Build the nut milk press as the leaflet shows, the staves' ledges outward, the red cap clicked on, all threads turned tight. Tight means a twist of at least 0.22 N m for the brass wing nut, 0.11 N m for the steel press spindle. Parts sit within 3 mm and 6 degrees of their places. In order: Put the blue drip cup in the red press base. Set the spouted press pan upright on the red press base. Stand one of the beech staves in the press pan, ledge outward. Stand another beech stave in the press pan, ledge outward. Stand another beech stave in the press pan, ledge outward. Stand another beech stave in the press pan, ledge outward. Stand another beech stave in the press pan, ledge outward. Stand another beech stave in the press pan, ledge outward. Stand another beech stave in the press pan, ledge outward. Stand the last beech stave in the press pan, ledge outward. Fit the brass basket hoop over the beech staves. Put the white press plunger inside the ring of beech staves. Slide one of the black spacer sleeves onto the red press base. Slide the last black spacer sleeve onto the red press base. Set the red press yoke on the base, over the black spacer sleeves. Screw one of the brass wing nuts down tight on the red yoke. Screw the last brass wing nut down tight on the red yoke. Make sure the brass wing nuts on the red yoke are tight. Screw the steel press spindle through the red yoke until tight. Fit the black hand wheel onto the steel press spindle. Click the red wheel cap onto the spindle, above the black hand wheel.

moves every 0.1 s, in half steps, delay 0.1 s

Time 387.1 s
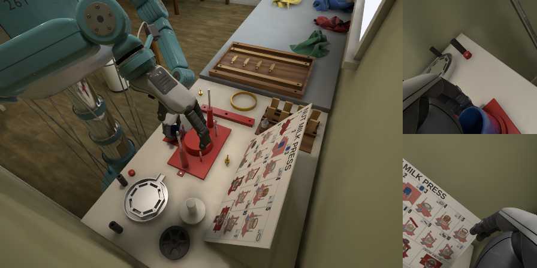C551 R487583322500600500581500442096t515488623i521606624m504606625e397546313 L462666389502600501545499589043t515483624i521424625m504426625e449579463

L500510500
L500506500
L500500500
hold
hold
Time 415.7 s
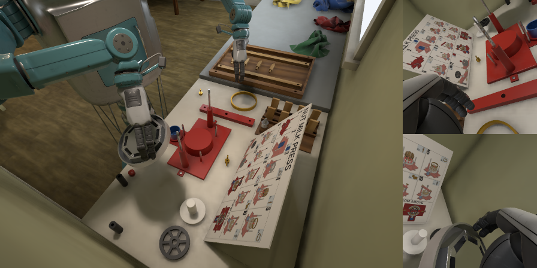C551 R464606340499600495531496405084t513500624i520593623m505604620e393553329 L529638443500600500495500600061t515491625i521416625m504416625e506572531

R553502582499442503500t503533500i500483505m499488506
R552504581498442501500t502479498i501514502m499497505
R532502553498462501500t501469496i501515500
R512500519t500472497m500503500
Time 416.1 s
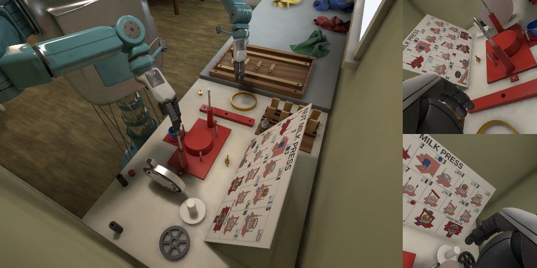C551 R473606355499600493563495422072t515507627i520591628m504597626e399552332 L530638443500600500495500600061t515491625i521416625m504416625e506572531

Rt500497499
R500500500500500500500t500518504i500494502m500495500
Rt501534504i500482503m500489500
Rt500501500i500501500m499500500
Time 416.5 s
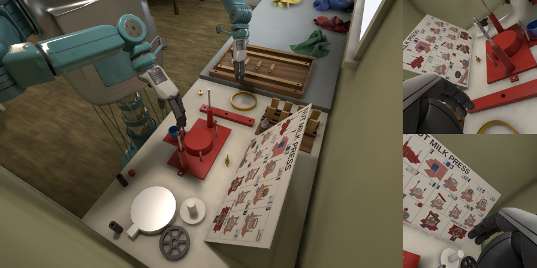C551 R474606355499600493564495424081t515499626i521595627m504596625e400552332 L529638443500600500495500600061t515491625i521416625m504416625e506572531

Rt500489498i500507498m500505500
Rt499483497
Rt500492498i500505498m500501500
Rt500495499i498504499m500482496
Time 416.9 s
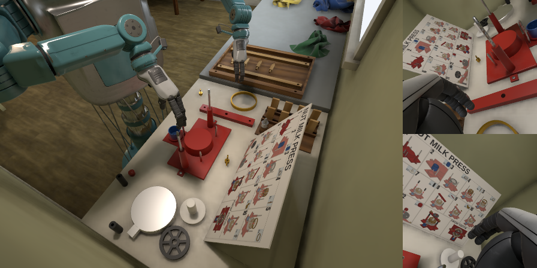C551 R474606355499600493564495424087t515496625i521598626m504598626e400552332 L529638443500600500495500600061t515491625i521416625m504416625e506572531

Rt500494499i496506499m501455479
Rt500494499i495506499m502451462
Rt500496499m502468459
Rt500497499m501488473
